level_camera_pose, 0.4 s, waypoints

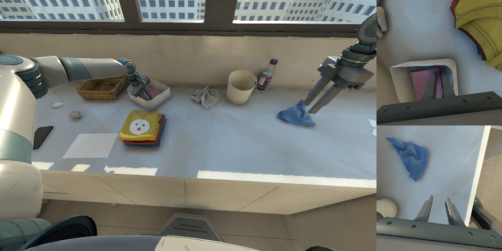R 490 323 396, 0 100 0, -10 0 -100, 40. L -246 497 671, 19 94 28, -53 33 -78, 16. Base. Head 6 48. Camera 526, 0 74 67, 100 0 0
R622581349500600500490500400040 L438624418519594528447533422016 B500500500 E500500

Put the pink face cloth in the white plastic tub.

R622581349500600500491500400040 L438619418516596522446527421029 B501500500
